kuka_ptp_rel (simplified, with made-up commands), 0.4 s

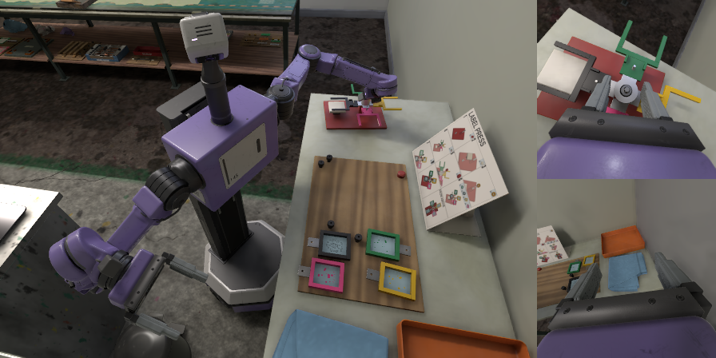R joints -15 61 -109 128 70 96 -32, 400 -413 431, 87 34 -36, 37 -93 3, 94. L joints 82 113 84 94 14 123 79, 176 752 109, -52 43 -74, 64 77 0, 53. Torso joints 737. Base. Camera 645 -428 986, -45 45 -77, 76 65 -5

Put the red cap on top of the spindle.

R: PTP_REL {A1 0.02, A2 0.21, A3 -0.22, A4 -0.01, A5 -0.03, A6 -0.20, A7 0.24}
L: PTP_REL {A1 -0.97, A2 -2.45, A3 8.00, A4 1.87, A5 -0.75, A6 9.88, A7 -4.53}
